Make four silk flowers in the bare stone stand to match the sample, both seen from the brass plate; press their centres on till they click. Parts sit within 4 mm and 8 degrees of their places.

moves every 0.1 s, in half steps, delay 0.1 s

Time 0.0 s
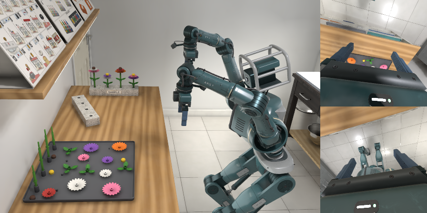C527 R542645637501600500494500600110e596618680 L530663543500600500505500400110e597630516

hold
R500496500 L500496500
R500486500e500486500 L500486500e500486500
R500472500e500470500 L500472500e500470500
R500460500e500460500 L500460500e500460500
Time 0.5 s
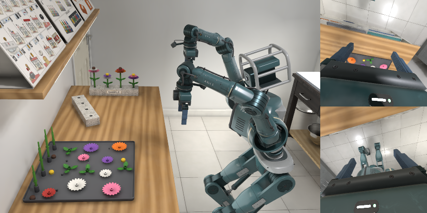C527 R541643637501600500494500600110e596617680 L530661543500600500505500400110e597629516

R500450500e498458496 L500450500e499456503
R500448500e498458494 L500448500e499456503
R500454500e499458498 L500454500e498458501
R500458500e500458500 L500458500e500458500
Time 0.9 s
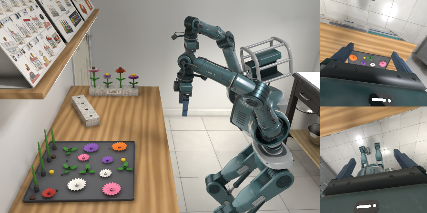C527 R542633637501600500494500600110e596608679 L530650543500600500505500400110e596619517

R500460500e500458500 L500460500e500458500
R500460500e500458500 L500460500e500458500
R500460500e501458502 L500460500e500460500
R500458500e500458500 L500458500e500458500
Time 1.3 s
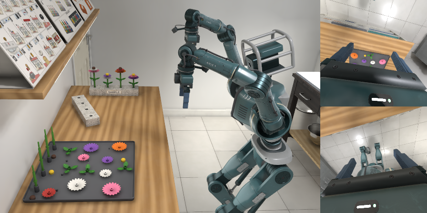C527 R542624637501600500494500600110e596599679 L530642543500600500505500400110e596610517

R500458500e500458500 L500458500e500458500
R500458500e500458500 L500458500e500458500
R500460500e500458500 L500460500e500460500
R500464500e501458502 L500464500e501460497
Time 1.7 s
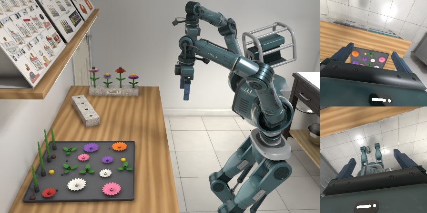C527 R542615637501600500494500600110e596590679 L530633543500600500505500400110e596601517

R500476500e502462506 L500476500e502464495
R500490500e500480506
hold
hold
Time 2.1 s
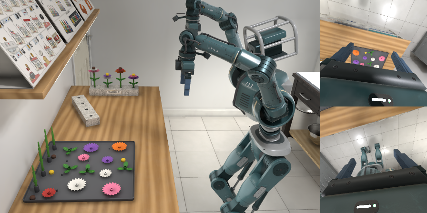C527 R542611637501600500494500600110e596583680 L530629543500600500505500400110e597594516

hold
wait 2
L497500499
L494502496499500503500
L489506494498498505500
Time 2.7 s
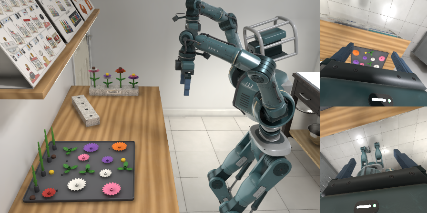C527 R542611637501600500494500600110e596583680 L529628543500600500505500400110e597595516

L483510490497498508500
L475514487498498512500e495512487
L467518484497496514500e492516482
L462520481494496518500e492516482
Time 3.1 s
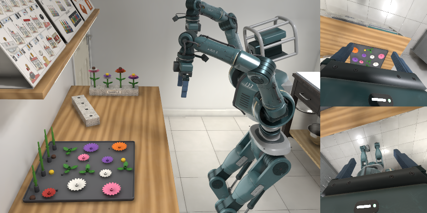C527 R542611637501600500494500600110e596583680 L526631541494600498507498400110e596596515

L457522479493496520500e494518481
L451520477495496524500e493520479
L445520473495496528500e494524474
L441518473494498531500e495526474
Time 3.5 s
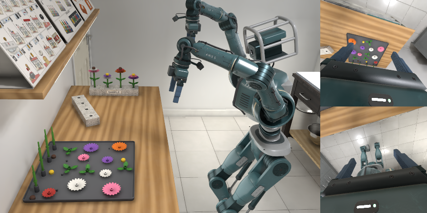C527 R542611637501600500494500600110e596583680 L517635537480598494510496401110e594600511

L436516473494498533500e495528474
L434512472494500537500e496532469
L432506472494502542500e498534468
L433498474494504544500e499536468
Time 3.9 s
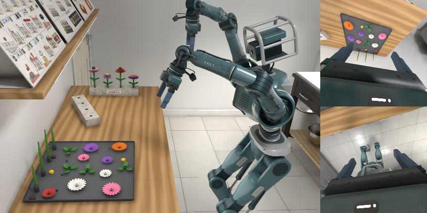C527 R541611637501600500494500600110e596583680 L503639531457590489512494401110e593606505

L433490476493506546500e500540465
L436480477495508550500e504542464
L441470479494510552500e509544464
L448460481495512554500e511544465
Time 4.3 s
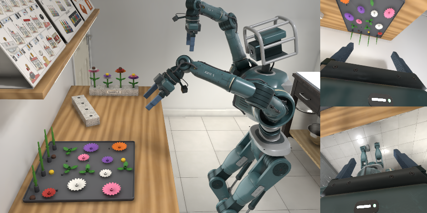C527 R541611637501600500494500600110e596583680 L488637526429570489510494401110e593614498

L457450481491516556500e515546463
L470442480489518557500e519546464
L483434481487518556500e524548464
L498430479480520556500
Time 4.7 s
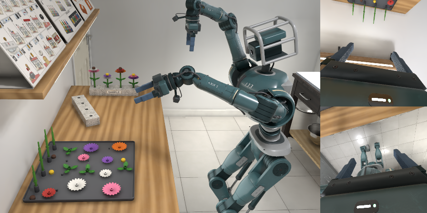C527 R541611637501600500494500600110e596583680 L479626522407535495502491400110e596624490

L514428477476520556500
L529432475471520554500
L539438475465520552500
L549450477459518546500
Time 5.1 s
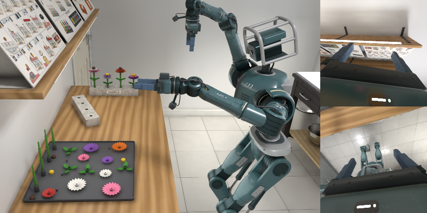C527 R542611637501600500494500600110e596583680 L481611517400496508494473404110e603633483

L559466481452516540500
L565484484448516535500
L567504485443514529500
L566524487439512521500e556530483
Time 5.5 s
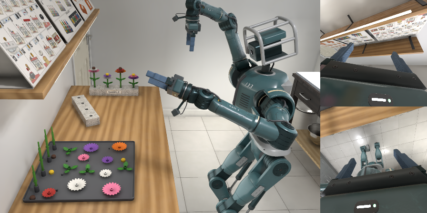C527 R542611637501600500494500600110e596583680 L494604513408472527495441419110e613643477

L566542487436510512500e557532487
L562566483434508502500
L559580475433506496500
L557594465433502489500
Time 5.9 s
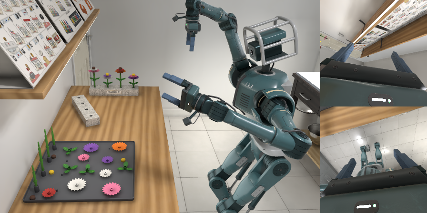C527 R542611637501600500494500600110e596583680 L508613510413479546498410456110e626649474

L556604453434498482500
Re500498500 L559610440436496477500e560514503
L562610426440492471500
L568610415442488466500
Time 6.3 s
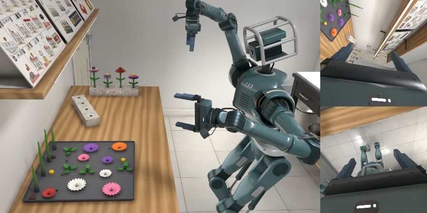C527 R541611637501600500494500600110e596583680 L520634500413513547487401503110e639653474

L575602405443486463500
L581592399448482459500
L588584394452478457500
L596572392456476458500e547502515
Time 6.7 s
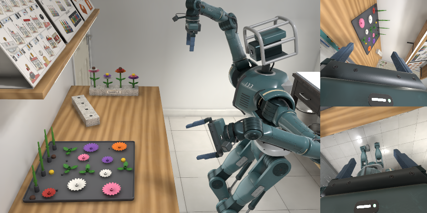C527 R542611637501600500494500600110e596583680 L536656480418551525460417539110e652654476

L600556397460476461500e543502514
L604544402464474461500e539502514
L606534407467472462500
L604522417472472464500
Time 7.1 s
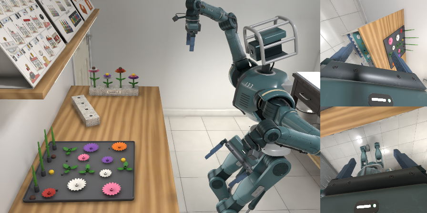C527 R542611637501600500494500600110e596583680 L558669457436576491431448550110e662654479

L602510427475474467500e531492513
L596504435477474471500e527498513
L589498447478476474500e522498510
L580494458482478477500e520494511
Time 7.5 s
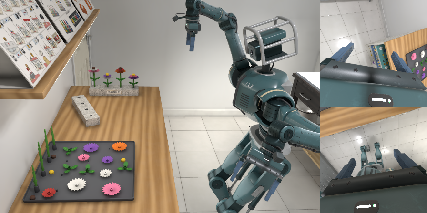C527 R542611637501600500494500600110e596583680 L580673440460584464413476542110e669653483

L570492464485480480500e517492510
L559492471489484483500e514498507
L549492477490486487500
L537494484493490490500
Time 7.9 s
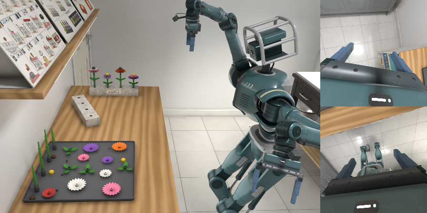C527 R542611637501600500494500600110e596583680 L595671432479584450405494531110e673652485

L523496493496494495500
L512498497498496496500
L504500498499498498500
hold
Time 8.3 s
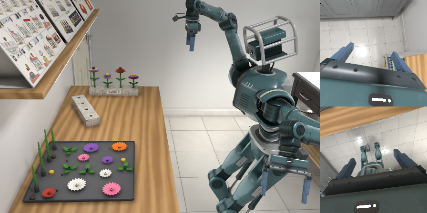C527 R542611637501600500494500600110e596583680 L601670430486583446403500525110e674651486

hold
hold
B501500498
B503500492
L498500501 B507500483
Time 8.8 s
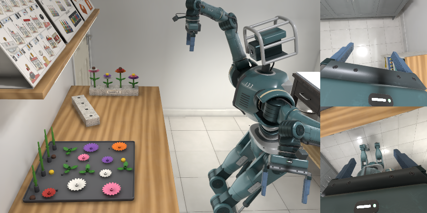C527 R542611637501600500494500600110e596583680 L601670430486583446403500525110e674651486

B512499473
B516499464
B519498456
B522498447
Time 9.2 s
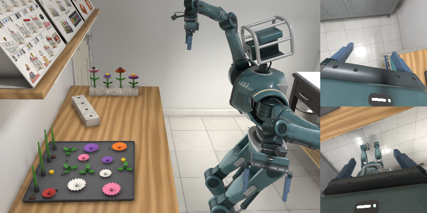C527 R539611644501600500501500600110e597583684 L583670433482583447405500532110e660651484

B525497441
B528497434
B531497428
B532497424
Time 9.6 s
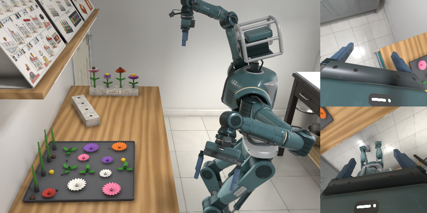C527 R536610662501600499519500598110e600583691 L542670447473583451413500548110e627651483

B534496420
B535496418
B535496418
B535496418
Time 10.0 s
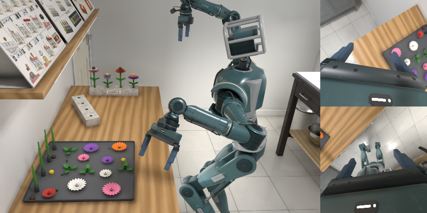C527 R537611687500600499541500591110e606583700 L493670476463583459426500567110e584651492

B534495419
B533496422
B531496427
B529497430
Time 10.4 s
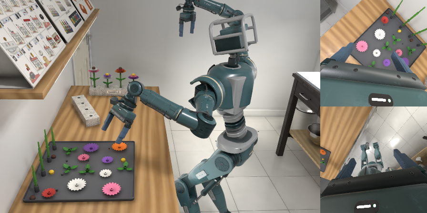C527 R544611712500600499562501579110e614583708 L451670518454583469444500583110e543651511

B527497436
B524498443
B521498451
B518499458
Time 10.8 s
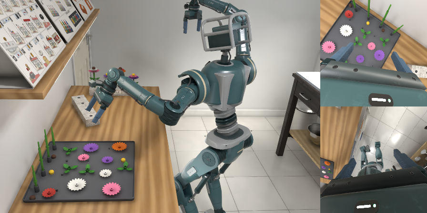C527 R554611730500600499576501565110e622583713 L425670558449583478462500592110e514651533

B514499467
B510499476
B506500486
hold
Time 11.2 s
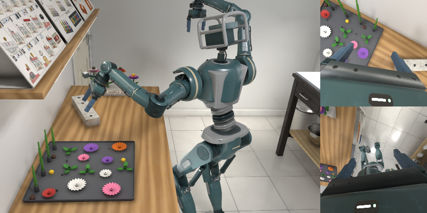C527 R560611739500600499582501557110e626583714 L414670581447583484471501596110e500651547

L499500498
hold
hold
hold
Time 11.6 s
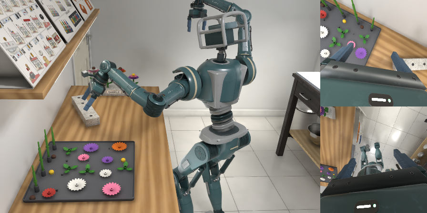C527 R561610739500600499583500556110e626583714 L413670582446583484472500596110e499651548

hold
hold
L487512495499500503489
L470528486498500505462
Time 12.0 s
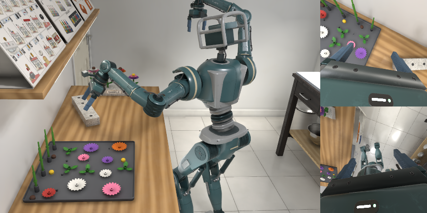C527 R561611739500600499583500556110e626583714 L413670583446583484472500596110e499651548

L453544476498498510500
L441556473497498512460
L435562469495498513460
L433564470495500515460
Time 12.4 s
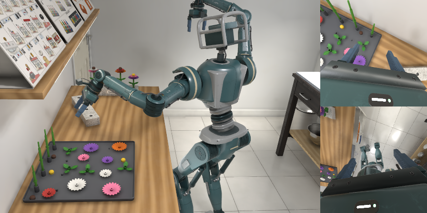C527 R561611739500600499583500556110e626583714 L402680578441578482471500596075e498651548

L433562470497500514460e481512510
L436558473497498514464e475512513
L449546478496498510500e477508512
L466530486497500508500
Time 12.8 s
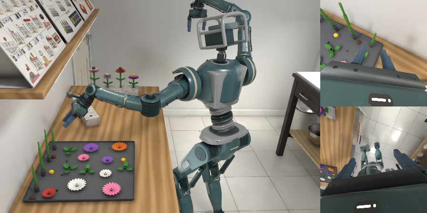C527 R561610739500600499583500556110e626584714 L388693571434572479470500595039e494653551

L484516494
L495504498
hold
hold
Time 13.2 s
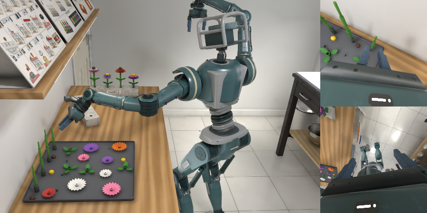C527 R561611739500600499583500556110e626583714 L385696570432570478470500595025e492654552

L488518497
L475536493
L467548490
L464548487
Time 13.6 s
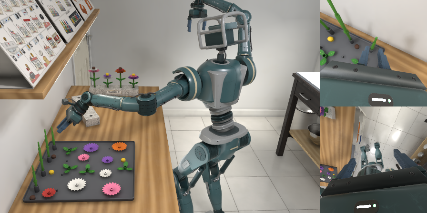C527 R561611739500600499583500556110e626583714 L381701569432570479470500595025e490654553

L467538490
L475526493
L487514495
hold
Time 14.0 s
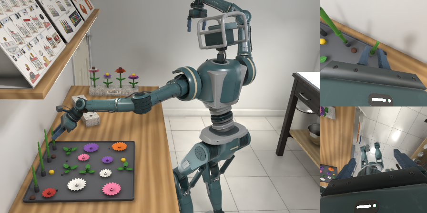C527 R561611739500600499583500556110e626583714 L375709567432570479470500595025e484654558

L500500500
L500500500500500500474
L500500500
hold
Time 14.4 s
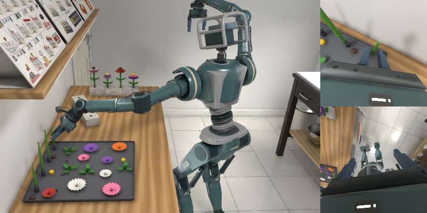C527 R561611739500600499583500556110e626583714 L375709567432570479470500595019e484654558

hold
hold
hold
L500496500
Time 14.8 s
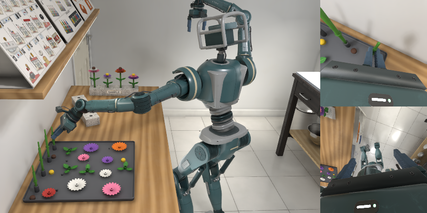C527 R561611739500600499583500556110e626583714 L375709567432570479470500595008e484654558

L500476500
L501456502
L502450504
L500454511500502500500e506502498
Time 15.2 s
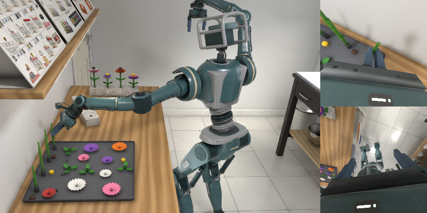C527 R561611739500600499583500556110e626583714 L375703567432570479470500595008e484654558

L501464539500506500500e501504502
L502472571500512500500e493500505
L503478594500516500500e488500512
L505486604500518500500
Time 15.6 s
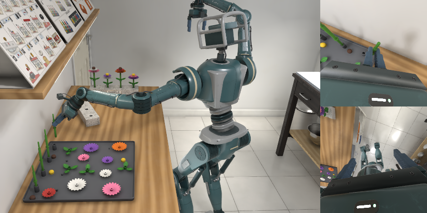C527 R561611739500600499583500556110e626583714 L376695578431570483476500597008e484654558

L504490611501518502500
L504494613500518500500
L505494615500518500500
L505496611500518500500
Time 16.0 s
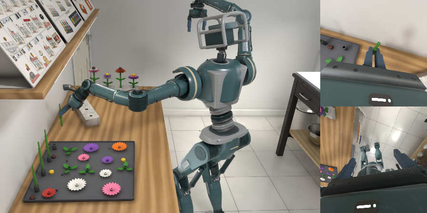C527 R561611739500600499583500556110e626583714 L377693602429570492489500599008e479654562

L505496611500518500500
L506496612500520500500
L506496612500520500500
L506496612500518500500
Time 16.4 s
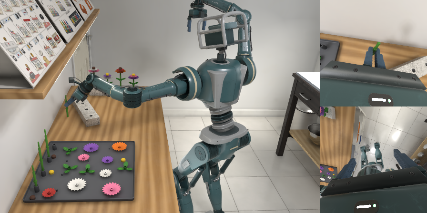C527 R561611739500600499583500556110e626583714 L379692626428570502503500600008e473653570

L504494613502518499500
L505494611502518499500
L505494611500518500500
Re500498500 L506494612501520502500e471494564
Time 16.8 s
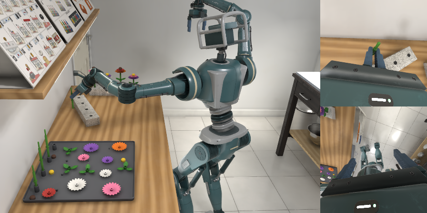C527 R561611739500600499583500556110e626583714 L380691650430570512517500599008e466653581

L506496612501520502500e476490567
L505496611500518500500
L505504611500518500500
L505506611500518500500
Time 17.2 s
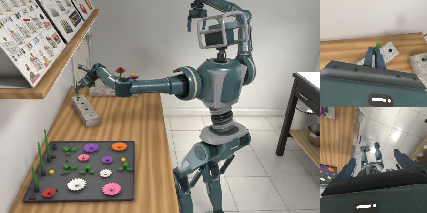C527 R561611739500600499583500556110e626583714 L381690674432570522530500595008e460652596

L506512608500518500500
L508514605500518500500
L505514585501514502500
L503512558501510502500
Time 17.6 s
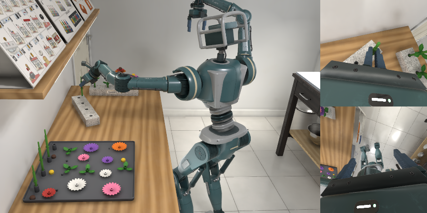C527 R561611739500600499583500556110e626583714 L383693697435570530542500591008e457653613

L501506528
hold
hold
hold
hold
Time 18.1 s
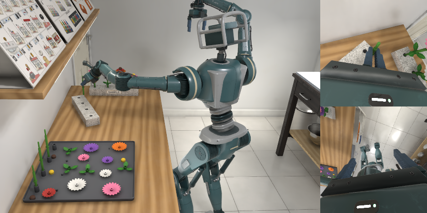C527 R561611739500600499583500556110e626583714 L383694702436569532545500589008e457654619

L485500491
L469502483499500498500
L464506481
L470510485
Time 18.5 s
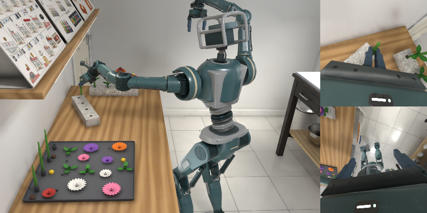C527 R561611739500600499583500556110e626583714 L379694700436570532545500589008e457654620

L483512490
L494514496
L499516498
L500520500
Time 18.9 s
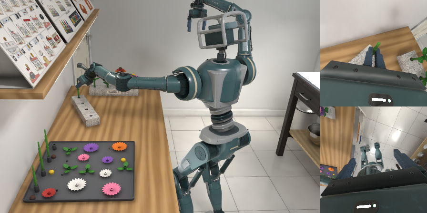C527 R561611739500600499583500556110e626583714 L376697698436570532545500589008e457655621

L500528500
L500534500
L500534500
L500530500
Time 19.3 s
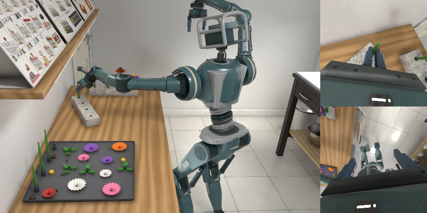C527 R561611739500600499583500556110e626583714 L376703698436570532545500589008e457657621

L500518500
hold
hold
L500502500500500500517
hold
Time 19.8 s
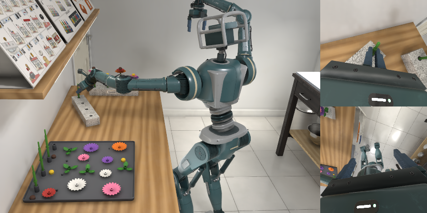C527 R561611739500600499583500556110e626583714 L376706698436570532545500589008e457659622

hold
hold
hold
hold
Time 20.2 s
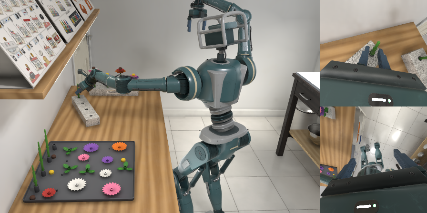C527 R561611739500600499583500556110e626583714 L376707698436570532545500589025e457659621

L507494497
L521482489
L530476474500496500500
L532478456500490500500e499482446
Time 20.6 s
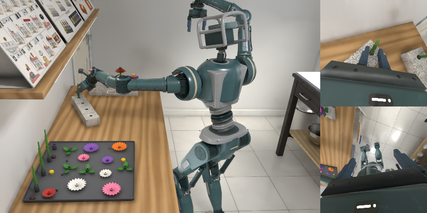C527 R561611739500600499583500556110e626583714 L378705697436570532545500589025e457658619

L527488435500482500500e505486435
L521498411500472500500e507490430
L517504395502466499500
L515506392502464499500
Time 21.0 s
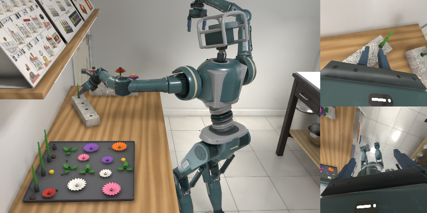C527 R561611739500600499583500556110e626583714 L384702684432570524533500594025e458655605

L515506392499464498500
L515506392499464498500
L515508392500464500500
L514508390498462501500
